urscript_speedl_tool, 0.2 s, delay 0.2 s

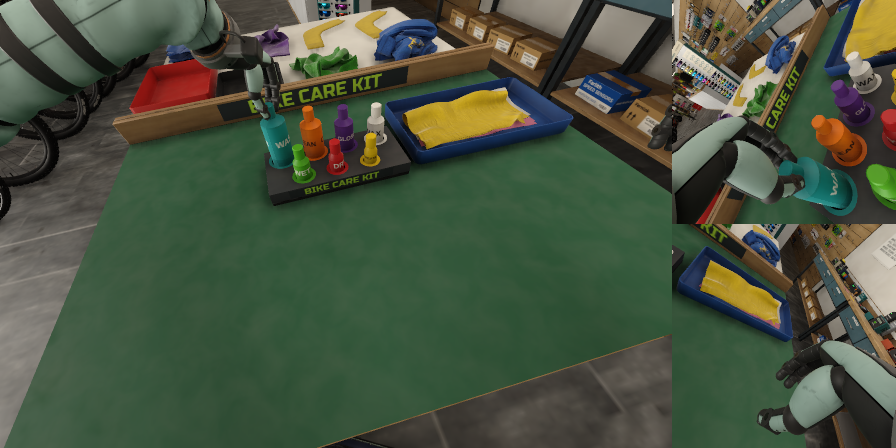R 330 195 217, 0 100 0, 33 0 94, 36, tips 13 15 105, 18 64 106, 3 64 105. L -133 220 424, -1 100 2, -27 1 -96, 11, tips 13 -26 104, 18 -50 105, 4 -49 105. Base. Camera 356, -7 79 61, 100 9 0

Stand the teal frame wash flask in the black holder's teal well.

speedl(in_tool([0.000, 0.000, 0.000, 0.00, 0.00, 0.00]), a=5) # right
rq_move(139) # right
set_thumb([0.000, 0.000, 0.000]) # right
set_index([0.000, 0.000, 0.000]) # right
set_middle([0.000, 0.000, 0.000]) # right
speedl(in_tool([0.001, 0.004, 0.016, 0.00, 0.00, 0.00]), a=5) # left
rq_move(255) # left
set_thumb([0.000, 0.000, 0.000]) # left
set_index([0.000, 0.000, 0.000]) # left
set_middle([0.000, 0.000, 0.000]) # left
set_base([0.000, 0.000, 0.00])
